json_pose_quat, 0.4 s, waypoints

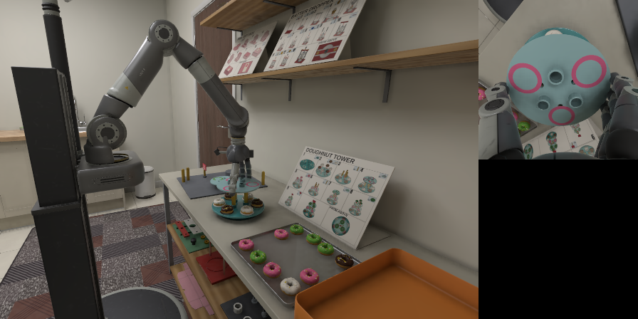R 535 -93 887, 0 0 -100, 66 75 0, 152, tips 0 -103 170, 30 98 173, 0 102 171, -30 98 174. Base. Camera 52 -991 1246, 46 85 -24, 88 -48 0
{"arm": {"position": [0.535, -0.093, 0.887], "rotation": [0.001, 0.354, 0.935, 0.001], "gripper": 0.152, "thumb": [0.000, -0.103, 0.170], "index": [0.030, 0.098, 0.173], "middle": [0.000, 0.102, 0.171], "ring": [-0.030, 0.098, 0.174]}, "base": [0.000, 0.000, 0.000]}

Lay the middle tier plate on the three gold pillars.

{"arm": {"position": [0.535, -0.094, 0.879], "rotation": [0.001, 0.358, 0.934, 0.001], "thumb": [0.000, -0.086, 0.178], "index": [0.030, 0.093, 0.176], "middle": [0.000, 0.092, 0.176], "ring": [-0.030, 0.090, 0.177]}}
